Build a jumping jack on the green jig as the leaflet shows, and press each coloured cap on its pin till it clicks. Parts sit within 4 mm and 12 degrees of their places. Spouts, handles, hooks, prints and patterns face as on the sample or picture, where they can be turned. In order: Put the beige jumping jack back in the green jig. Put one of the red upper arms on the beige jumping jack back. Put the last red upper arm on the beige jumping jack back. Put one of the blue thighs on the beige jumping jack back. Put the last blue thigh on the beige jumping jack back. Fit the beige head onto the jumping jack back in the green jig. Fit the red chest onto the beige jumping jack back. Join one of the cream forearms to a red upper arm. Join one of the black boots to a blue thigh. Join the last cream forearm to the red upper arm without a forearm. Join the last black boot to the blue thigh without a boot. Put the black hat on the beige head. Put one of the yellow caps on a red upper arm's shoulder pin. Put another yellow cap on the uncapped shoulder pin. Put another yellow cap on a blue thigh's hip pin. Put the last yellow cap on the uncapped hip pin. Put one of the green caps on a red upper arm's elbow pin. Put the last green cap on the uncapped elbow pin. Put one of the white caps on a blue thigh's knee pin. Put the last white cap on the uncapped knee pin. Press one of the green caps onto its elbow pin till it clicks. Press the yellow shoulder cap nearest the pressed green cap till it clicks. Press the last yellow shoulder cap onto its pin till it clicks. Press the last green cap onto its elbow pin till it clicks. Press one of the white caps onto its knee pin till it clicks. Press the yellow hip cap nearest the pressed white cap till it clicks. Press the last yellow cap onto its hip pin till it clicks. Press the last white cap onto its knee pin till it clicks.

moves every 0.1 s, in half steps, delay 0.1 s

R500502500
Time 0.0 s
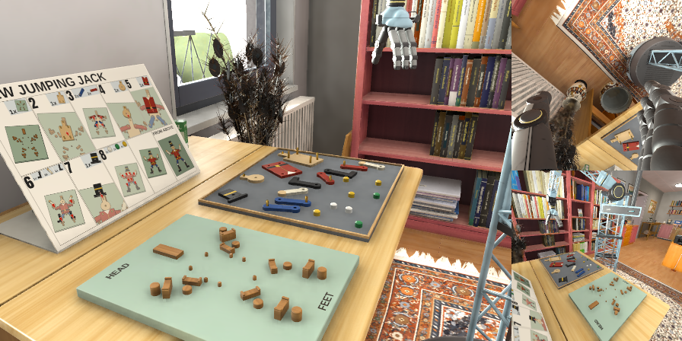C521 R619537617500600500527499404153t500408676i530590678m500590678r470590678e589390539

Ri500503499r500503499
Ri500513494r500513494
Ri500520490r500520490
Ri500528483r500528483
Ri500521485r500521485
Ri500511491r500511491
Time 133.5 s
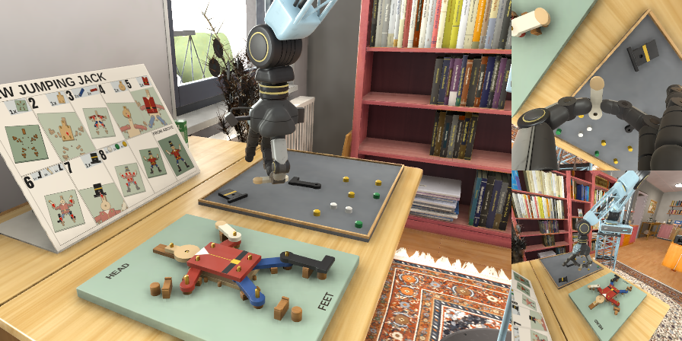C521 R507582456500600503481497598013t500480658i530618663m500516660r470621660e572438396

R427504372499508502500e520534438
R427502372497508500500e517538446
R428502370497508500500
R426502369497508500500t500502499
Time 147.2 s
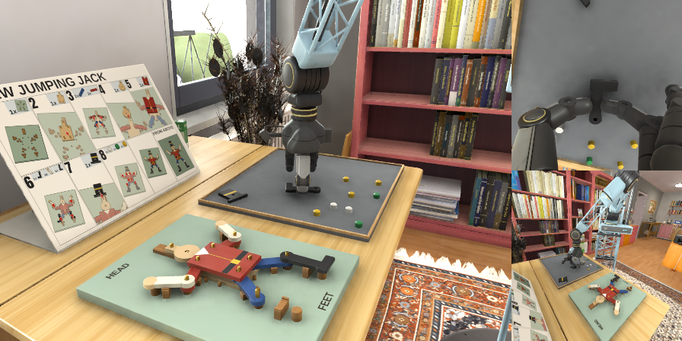C521 R528597482501600504508496600012t500481658i530616664m500516660r470616664e562443411

R496442468500476500500
R490462451500466497500
R491478444500460497500
R489488443498460499500
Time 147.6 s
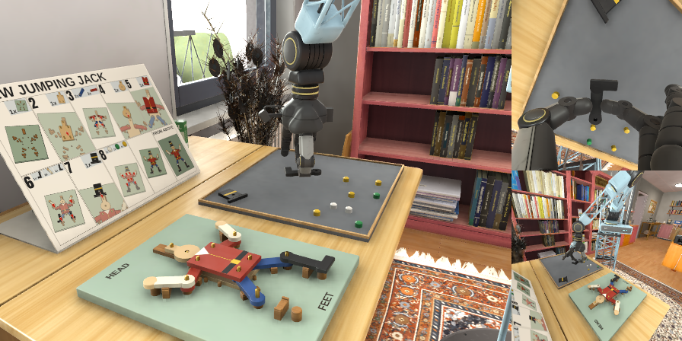C521 R527585477500600504494496600012t500481658i530616664m500516660r470616664e569434406

R491494444498460499500
R489496446498462499500e526478477
R491498444498460499500
R489500443498460499500
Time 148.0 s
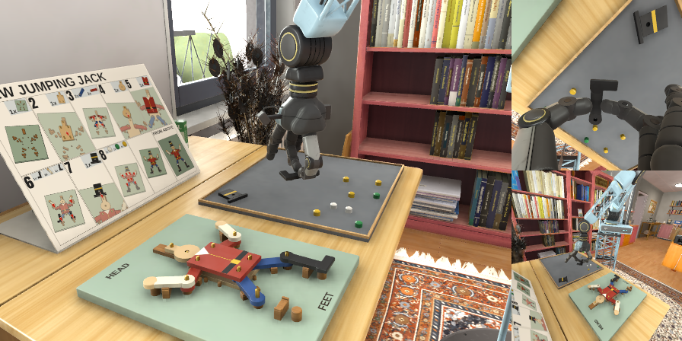C521 R525583465500600504466497594012t500481658i530615664m500516660r470616664e574429403

R491500444498460499500
R489502446498462499500
R489502443498462499500
R488502445498462499500
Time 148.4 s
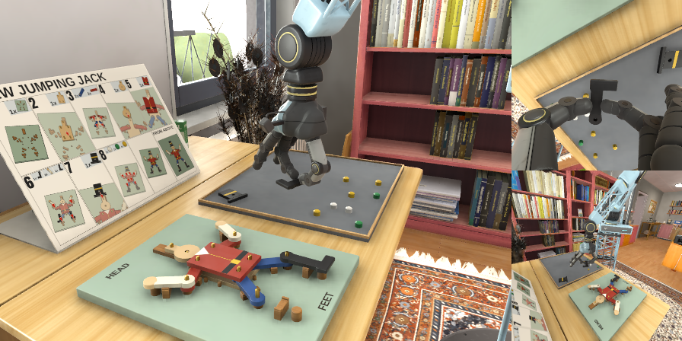C521 R523582454500600503441498581012t500481658i530615664m500516660r470616664e577427400

R491502444498460499500e521486481
R491502447500460500500
R491502444500460500500
R489502443497462500500
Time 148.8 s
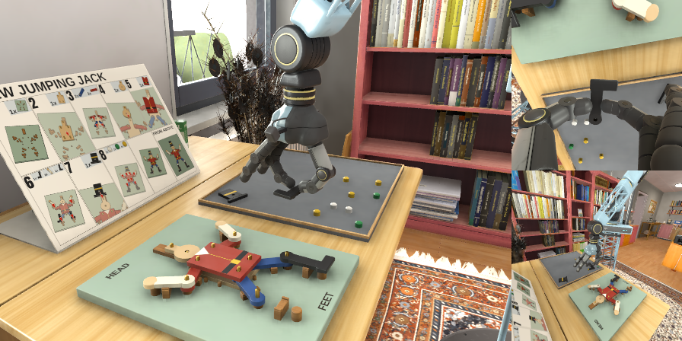C521 R520582442500600502421499561012t500481658i530615664m500516660r470616664e580426396

R489502446497462500500
R489502446498462499500
R491502444500460500500
R489502443499460502500
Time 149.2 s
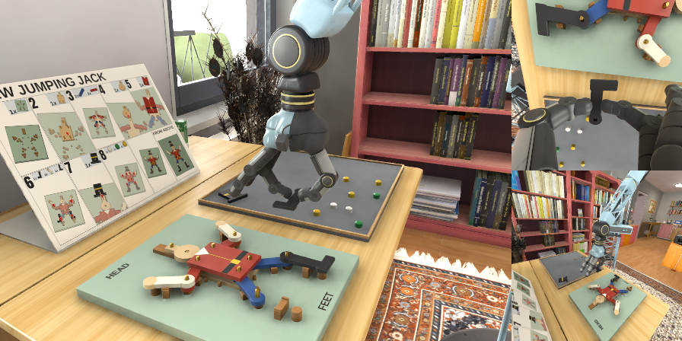C521 R518582431500600501407500537012t500481658i530615664m500516660r470616664e581425395

R491502444499460502500
R491502447498462499500e516492484
R491502444498462499500
R489502443500462500500
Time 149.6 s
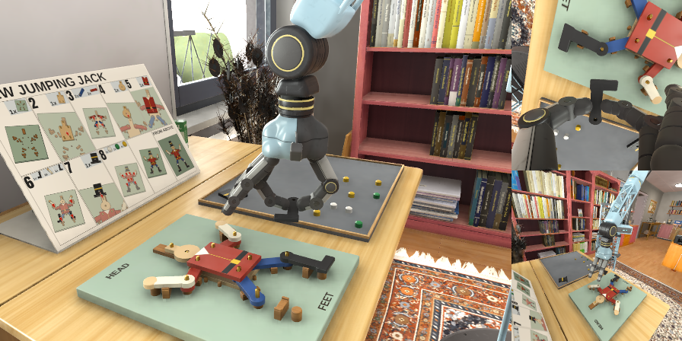C521 R516582419499600501400499509012t500481658i530615664m500516660r470616664e583424392

R489502446499460502500
R491502444499460502500
R489502446499460502500
R491502444500460500500
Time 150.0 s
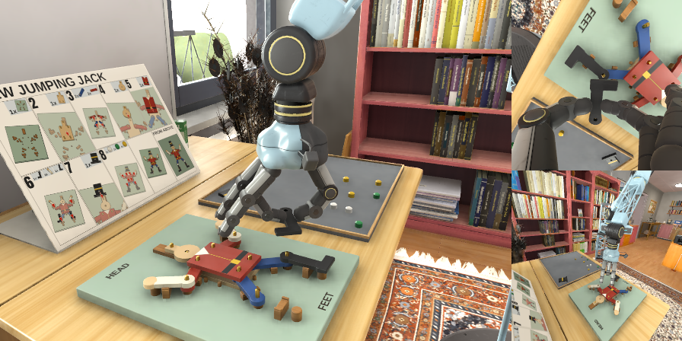C521 R514582408499600500402499481012t500481658i530615664m500516660r470616664e584425390

R489502446500462500500
R491504444497462500500
R488504445497462500500e509498491
R489502446499460502500e509500487
